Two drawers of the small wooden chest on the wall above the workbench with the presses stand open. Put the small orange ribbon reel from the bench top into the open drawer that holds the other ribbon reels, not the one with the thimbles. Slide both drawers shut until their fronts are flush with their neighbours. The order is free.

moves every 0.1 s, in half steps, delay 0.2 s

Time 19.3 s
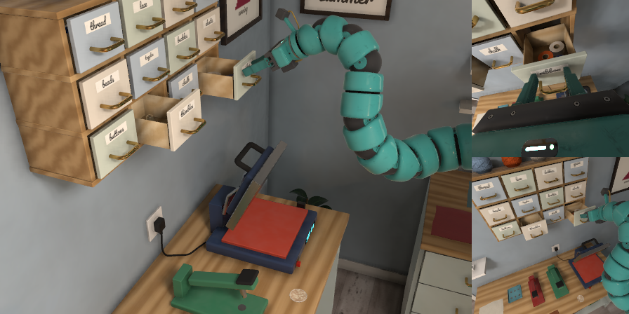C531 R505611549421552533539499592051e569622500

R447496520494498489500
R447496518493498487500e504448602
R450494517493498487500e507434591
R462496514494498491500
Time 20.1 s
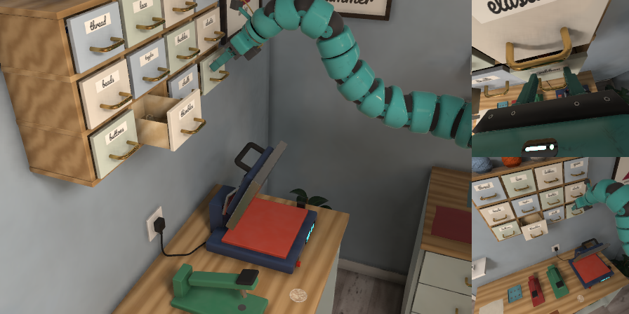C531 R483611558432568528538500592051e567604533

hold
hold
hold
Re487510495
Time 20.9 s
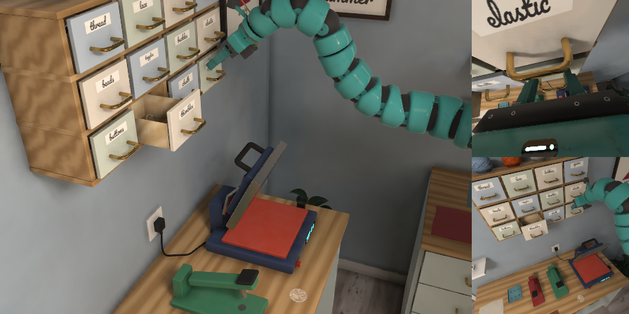C531 R482610558431567528538500593051e563606532

hold
R498498498
hold
hold
hold
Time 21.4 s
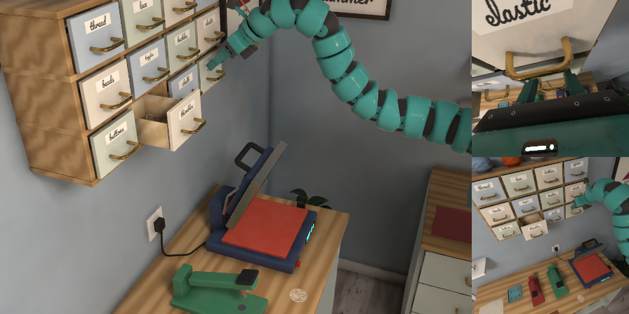C531 R482610558432567528538500593051e563607532

R495498497
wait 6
Re459524472
Re449526454
Re464514436
R495502495
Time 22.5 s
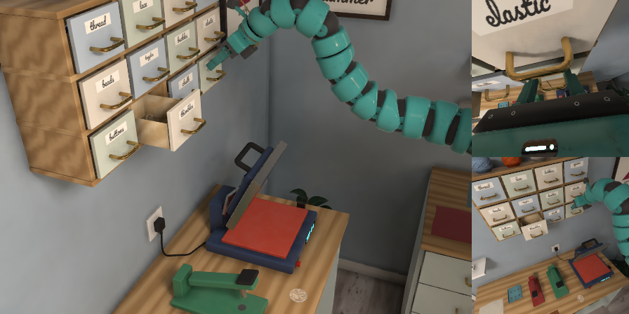C531 R482610558432568527538501593051e559608530

Re492494436
R497502497
Re504478442
Re507476456
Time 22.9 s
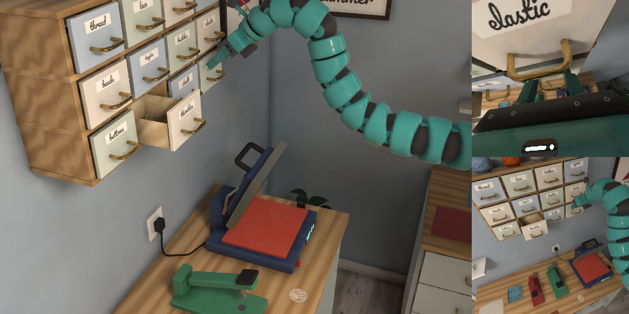C531 R482610558431567528538500593050e556609525

Re505484468
hold
R503500493e505494474
R513500485
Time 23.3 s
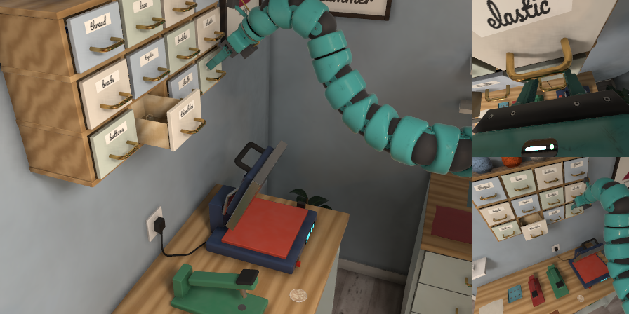C531 R482610558432567528538500593051e558605517

R531496465e516510472
R551490444e528518467
R552492417
R533496399499500496500
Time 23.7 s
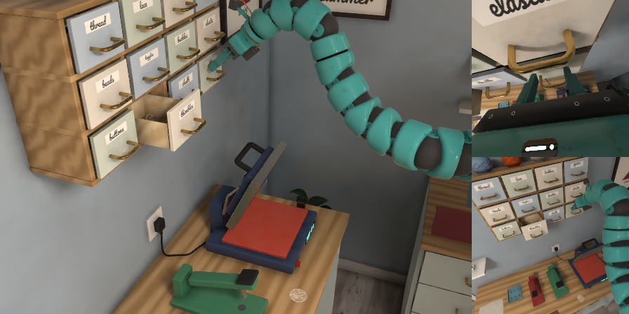C531 R484610556431567528538500592051e560605512

R516500386
R505500382e497502421
R503500381497500497500e497492400
R500500379497500495500e495488391
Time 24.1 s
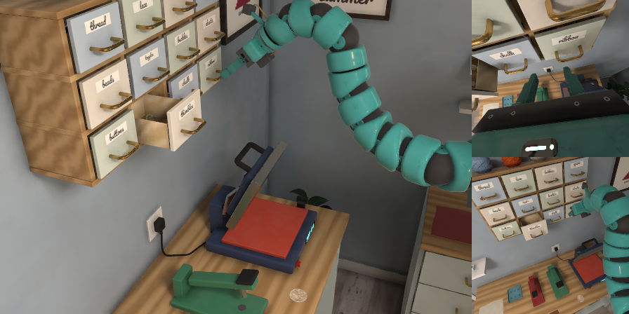C531 R492609537432567529538500592051e565610503

R493500381e489492394
R483500385e483496403
R472500389e482492399
R464500391e490480388
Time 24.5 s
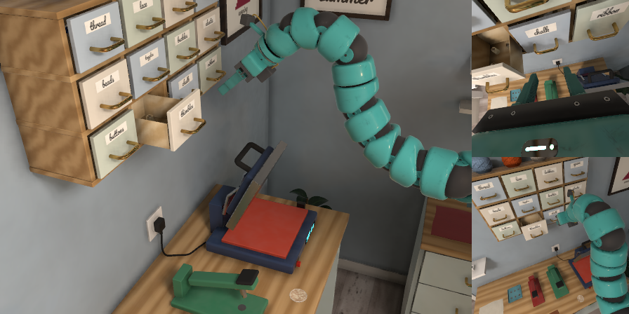C531 R491610513433569528538500592051e564608482

R462500398e495472393
R465500411
R467498440
R465500469
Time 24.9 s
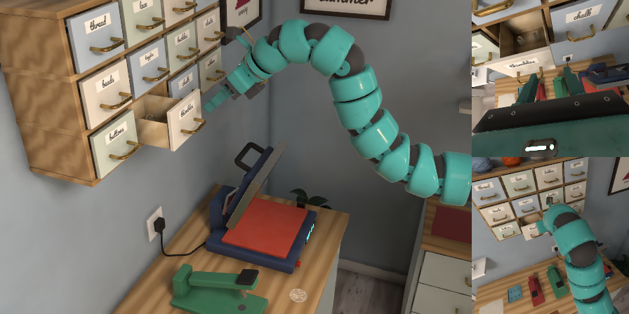C531 R484610491434570527538500592051e562605460

R463498492
R464498504
R458496513
R451498521501498504500e470488531
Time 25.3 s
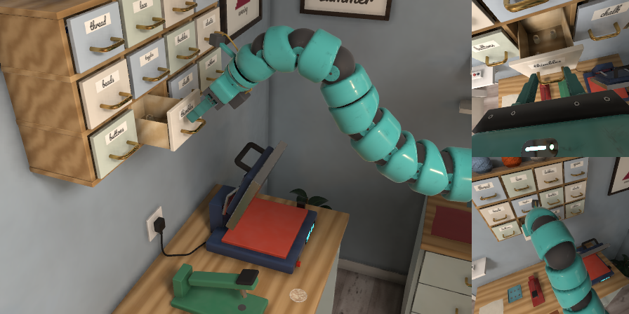C531 R475610483434570528538499592051e558600453

R444498524
R441500529501500504500e456500550
R448498526501500504500e458504552
R458500523e469504546
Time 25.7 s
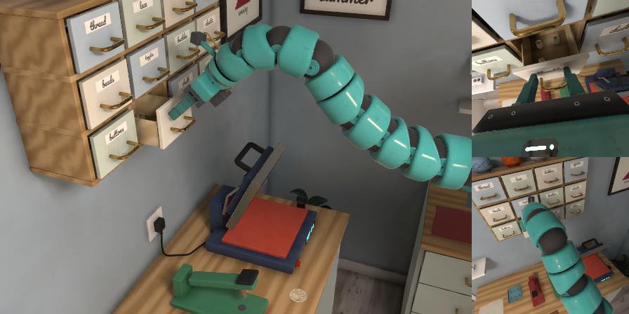C531 R464610487433569528538499592051e551596460

R468498515499500504500e482492530
R479498509e489490523
R489498506
R497496505
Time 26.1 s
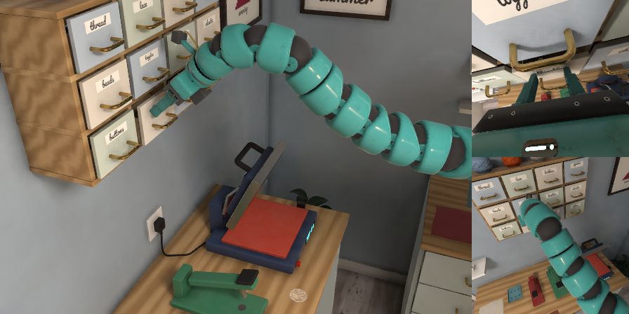C531 R455610490432567529539499592051e547595466

hold
hold
hold
R512498497e495520505
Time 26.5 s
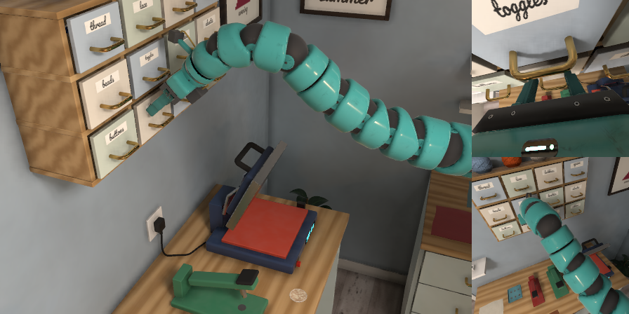C531 R455610491432567528538500592051e547594467

R525500493500500502540e497544503
R545502482501500504540
R562502474503500505540
R575500467504500509540
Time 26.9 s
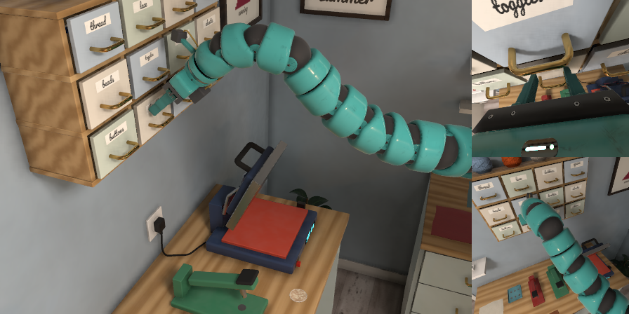C531 R457610490431567528538500593051e546599467

R579502467504502509540
R567504471504502507529
R546502478503500505500
R526498488
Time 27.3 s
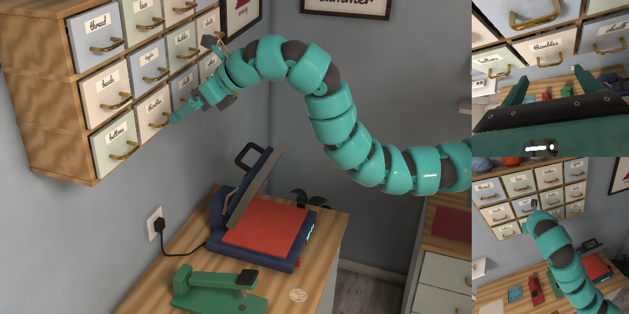C531 R471610485427561530538501593091e551614462

Re522492497
R505500497e539474492
R508500498500502500500
hold
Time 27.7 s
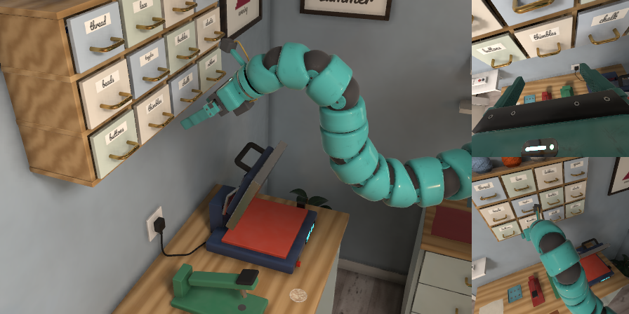C531 R477610481425559530537500593109e555618459

hold
R504498501
hold
hold
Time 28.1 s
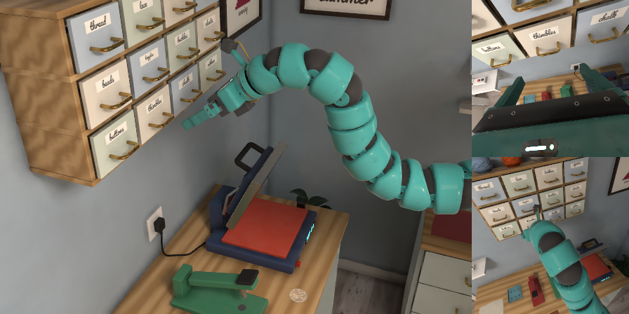C531 R478610482425559531538500592109e559616459

hold
hold
R502498500
hold
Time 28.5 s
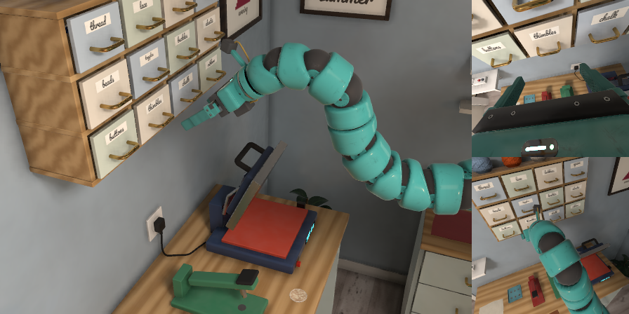C531 R478610482425559531538500593109e559616458

hold
hold
hold
hold
hold
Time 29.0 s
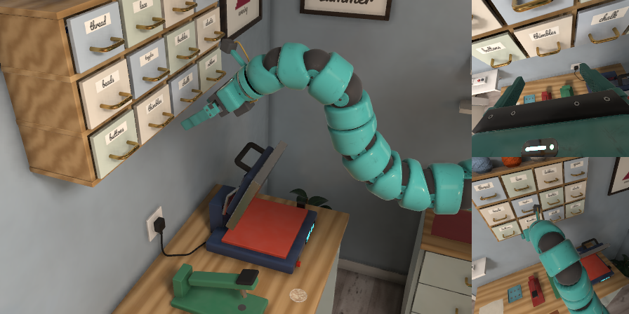C531 R478610482425559531538500592109e559616458

hold
hold
hold
hold
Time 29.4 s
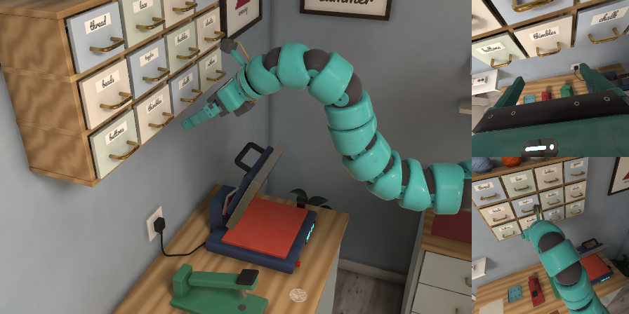C531 R478610482425559531538500592109e559616458

done
